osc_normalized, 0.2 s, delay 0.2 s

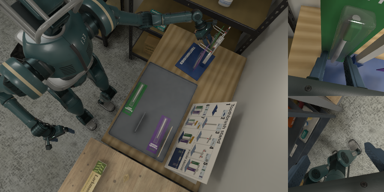R 165 -310 756, 26 19 -94, -45 -84 -30, 110. L 516 679 972, 74 1 -67, 1 -100 0, 33. Base. Camera 596 -206 2002, -16 31 -94, 78 62 7

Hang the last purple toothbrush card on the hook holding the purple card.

[0.000, 0.000, 0.000, 0.000, 0.000, 0.000, -1.00, -0.054, -0.002, -0.001, 0.000, 0.000, 0.000, 0.27, 0.000, 0.000, 0.000]
